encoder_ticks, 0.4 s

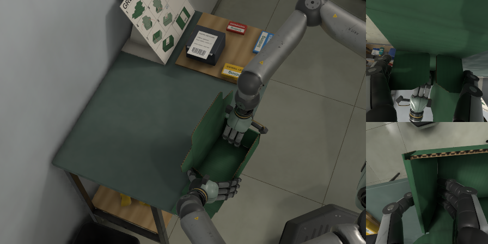R joints 96 24 -111 101 -69 -3 84, 526 -96 835, 10 1 -100, 14 99 2, 37, tips 0 -24 146, 23 29 147, 0 31 146, -23 27 147. L joints 90 46 -122 95 -19 29 -32, 537 92 837, -2 -76 -65, 100 -1 -1, 126, tips 0 85 140, 23 -78 144, 0 -81 143, -23 -80 143. Torso joints 700. Base. Camera 284 731 2371, 24 -45 -86, -92 -40 -5
3142,2317,782,3193,1266,2010,3009,37,0,-24,146,23,29,147,0,31,146,-23,27,147,3078,2574,658,3133,1834,2380,1680,126,0,85,140,23,-78,144,0,-81,143,-23,-80,143,700,0,0,2048

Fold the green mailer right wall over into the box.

3142,2309,775,3186,1254,2010,3009,17,0,-6,139,23,20,145,0,22,145,-23,17,144,3077,2574,658,3134,1834,2379,1680,126,0,83,141,23,-79,144,0,-80,143,-23,-79,144,700,0,0,2048
